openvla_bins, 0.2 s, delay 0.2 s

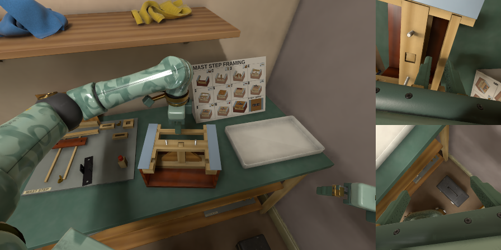R 418 194 431, 14 34 93, 94 25 -23, 110. L -34 7 578, -1 68 74, 0 -74 68, 24. Base. Head 20 46. Camera 588, 0 -69 -72

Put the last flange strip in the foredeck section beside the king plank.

128 128 128 128 128 128 255 96 132 121 131 124 125 56 128 128 128 128 128
